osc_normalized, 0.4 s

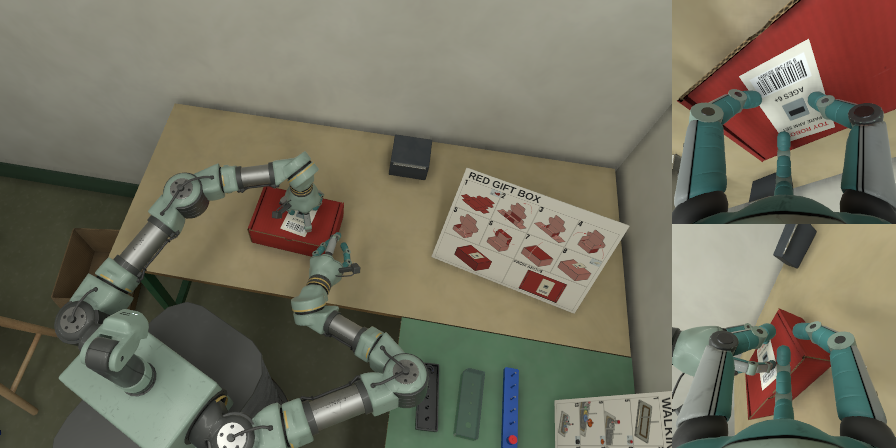R 579 -103 900, 90 28 -33, -31 -11 -95, 24, tips 0 -20 146, 18 10 147, -18 10 147. L 618 32 859, 3 1 -100, -29 96 0, 60, tips 0 39 146, 34 -17 146, -32 -19 146. Base. Camera 49 -450 2163, 40 26 -88, 56 -83 0

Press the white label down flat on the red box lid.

[0.000, 0.000, 0.000, 0.000, 0.000, 0.000, 0.66, 0.000, 0.000, 0.000, 0.000, 0.000, 0.000, 0.000, 0.000, 0.000, 0.003, -0.013, 0.000, 0.003, 0.011, 0.068, 0.13, 0.000, 0.000, 0.000, -0.001, -0.014, 0.004, -0.007, -0.005, 0.004, 0.000, 0.000, 0.000]
